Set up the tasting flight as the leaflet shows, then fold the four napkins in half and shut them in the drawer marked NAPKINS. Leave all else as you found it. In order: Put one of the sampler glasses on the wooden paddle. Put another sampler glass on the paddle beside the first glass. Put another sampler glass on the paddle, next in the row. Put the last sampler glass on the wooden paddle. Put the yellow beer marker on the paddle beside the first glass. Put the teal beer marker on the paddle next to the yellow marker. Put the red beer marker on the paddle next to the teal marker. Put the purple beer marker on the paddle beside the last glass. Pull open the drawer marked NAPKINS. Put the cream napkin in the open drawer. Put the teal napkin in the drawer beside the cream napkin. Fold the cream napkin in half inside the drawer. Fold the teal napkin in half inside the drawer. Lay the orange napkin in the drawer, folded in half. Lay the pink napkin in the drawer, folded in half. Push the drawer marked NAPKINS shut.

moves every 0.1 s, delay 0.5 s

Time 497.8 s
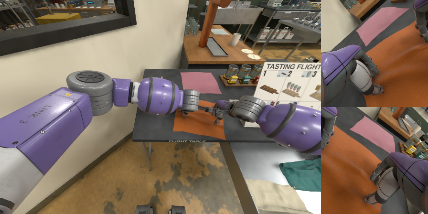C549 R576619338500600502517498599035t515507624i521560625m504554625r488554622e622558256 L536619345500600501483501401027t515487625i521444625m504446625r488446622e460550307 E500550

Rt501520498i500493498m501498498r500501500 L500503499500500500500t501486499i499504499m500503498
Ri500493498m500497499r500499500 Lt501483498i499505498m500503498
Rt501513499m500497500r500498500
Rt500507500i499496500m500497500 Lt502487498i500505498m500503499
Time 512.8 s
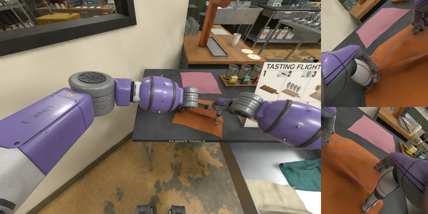C549 R577619341500600501517499598096t514490624i521603625m503601625r487602621e621558259 L537619348500600501482501402000t516459623i521442624m503452625r487452622e461551306 E500550

Rt500505500i500495500
Rt500505500i500495500m500494500r500494500
Rt500506500i500495500m500494500r500494500
Rt500506500i500495500m500494500r500494500
Rt500506500i500495500m500494500r500494500
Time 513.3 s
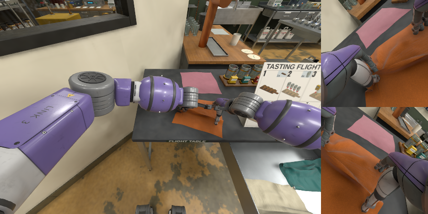C549 R577619341500600501518499598095t515492624i521601625m504602625r487602621e620558259 L537619348500600501482501402000t516459623i521442624m503452625r487452622e461551306 E500550

R500501500t500506500i500495500m500494500r500494500
Rt500506500i500495500m500494500r500494500
Rt500506500i500495500m500494500r500495500
Rt500506500i500495500m500495500r500495500
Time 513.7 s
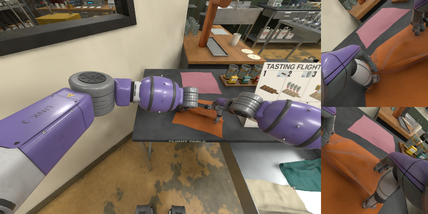C549 R577619341500600501517499598083t515498624i521594625m504598625r487594621e620558259 L537619348500600501482501402000t516459623i521442624m503452625r487452622e461551306 E500550

Rt500506500i500495500m500495500r500495500
Rt500506500i500495500m500495500r500495500
Rt500506500i500495500m500495500r500495500
Rt500506500i500495500m500495500r500495500
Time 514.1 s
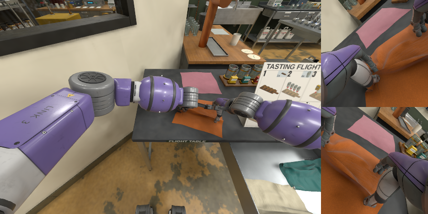C549 R577619341500600501517499598071t515504624i521588625m504591625r487585621e620558259 L537619348500600501482501402000t516459623i521442624m503452625r487452622e461551306 E500550

Ri500495500m500495500r500495500
Rt500505500i500495500m500495500r500495500
Rt501505500i500495500m500496500r500495500
Rt501505500i500495500m500496500r500495500
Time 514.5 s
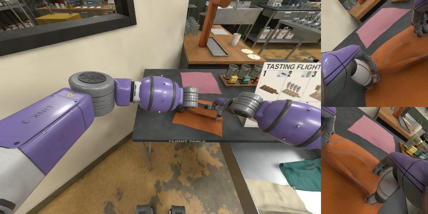C549 R577619341500600501517499598063t515508624i521585625m504586625r487580621e620558259 L537619348500600501482501402000t516459623i521442624m503452625r487452622e461551306 E500550

Rt500505500i500495500m500496500r500495500
Rt500505500i500495500m500496500r500495500
Rt500505500i500495500m500496500r500495500
Rt500505500i500495500m500496500r500495500
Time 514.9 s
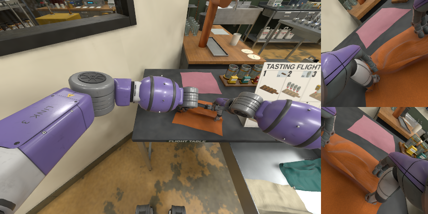C549 R577619341500600501517499598054t514512624i521581625m504580625r487574621e620558259 L537619348500600501482501402000t516459623i521442624m503452625r487452622e461551306 E500550

Rt500505500i500494499m500496500r500495500
Rt500505500m500496500r500495500
Rt500505500i500494500m500496500r500495500
Rt500505500m500496500r500495500
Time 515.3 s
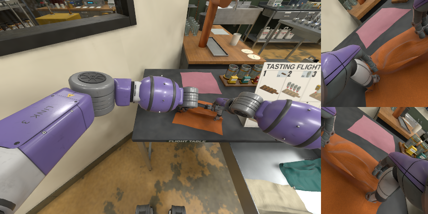C549 R577619341500600501517499598047t515515624i521578626m504576625r487568621e620558259 L537619348500600501482501402000t516459623i521442624m503452625r487452622e461551306 E500550

Rt500506500i500496500m500496500r500495500
Rt500507500i500494500m500496501r500495500
Rt500507500m500496501r500495500
Rt501508500i500495500m500495500r500495500
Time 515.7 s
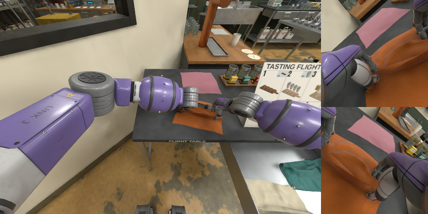C549 R577619341500600500517500598039t515518624i521572625m504571625r487562622e620558259 L537619348500600501482501402000t516459623i521442624m503452625r487452622e461551306 E500550

Rt501503500i500494500m500494500r500495500
Rm500494499r500494500
Ri500495500m500494500
Rt500501499i500494500m500494500
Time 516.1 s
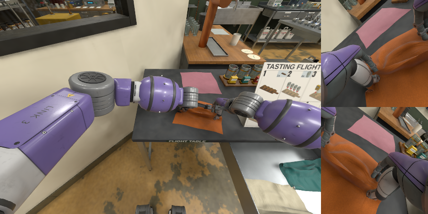C549 R577619341500600500517500598031t514520625i521567625m504566625r487556622e620558259 L537619348500600501482501402000t516459623i521442624m503452625r487452622e461551306 E500550

Ri500494500m500495500
Ri500494500m500494500
Ri500493500m500494500 Li500503500
Ri500492499m500494500
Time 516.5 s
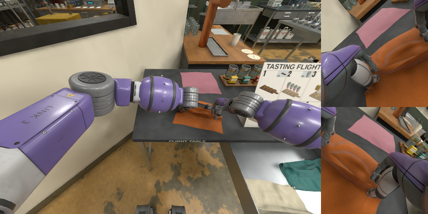C549 R577619341500600500517500598022t515522625i521560626m504559625r487549622e620558259 L537619348500600501482501402000t516459623i521442624m503452625r487452622e461551306 E500550

Ri500491498m500495499
Rt501508499i499495498m500498498 Lr500501500
Rt501513498i499496498m500497498
Rt501516497i499496498m500497498
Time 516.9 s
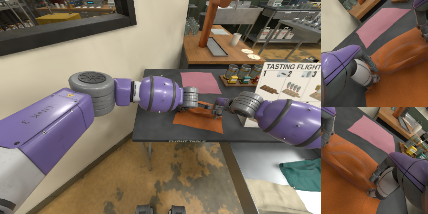C549 R577619341500600501517499598016t515523624i521556626m504553626r487547622e620558259 L537620348500600501482501402000t516459623i521442624m503452625r487452622e461551306 E500550

Li500503499
Rm500497499
Ri500496499
Rt501509498
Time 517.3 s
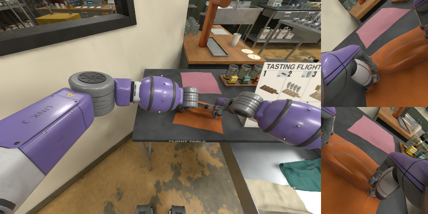C549 R577619341500600501517499598008t515525624i521547624m504548625r487547622e620558259 L537619348500600501482501402000t516459623i521443625m503452625r487452622e461551306 E500550

Rm501498500
Rt501510498i500495498m501497500
Rt501511498
hold
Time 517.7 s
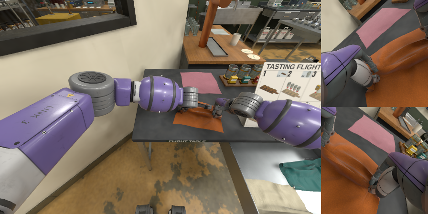C549 R577619341500600500517500598000t515532623i520546624m504547624r487547622e620558259 L537619348500600501482501402000t516459623i521443624m503452625r487452622e461551306 E500550

Ri499495498
Rt501512497m500498498
hold
R500501501
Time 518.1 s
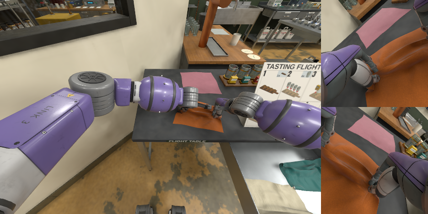C549 R577619341500600500517500598000t515532624i521545624m504545625r487547622e620558259 L537619348500600501482501402000t516459623i521443624m503452625r487452622e461551307 E500550

R500500501
R500499501
R501497501
R501496501
R500496501
R499496500
R499496500
R500496500
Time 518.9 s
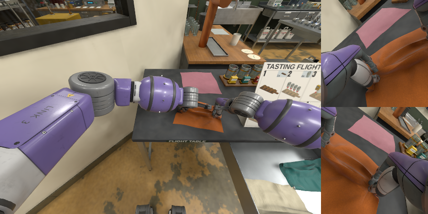C549 R577619341500600500517500598000t515533624i521546624m504545624r487547622e621558259 L537619348500600501482501402000t516459623i521443624m503452625r487452622e461551306 E500550

R500496500
R500497500
R500498501
hold
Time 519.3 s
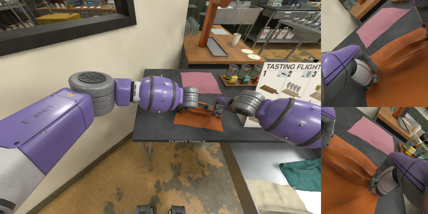C549 R577617341500600500517500598000t515533624i521546624m504545624r487547622e621557259 L537619348500600501482501402000t516459623i521443624m503452625r487452622e461551306 E500550

hold
hold
R500499500 L500501499
R500498500 L500500499
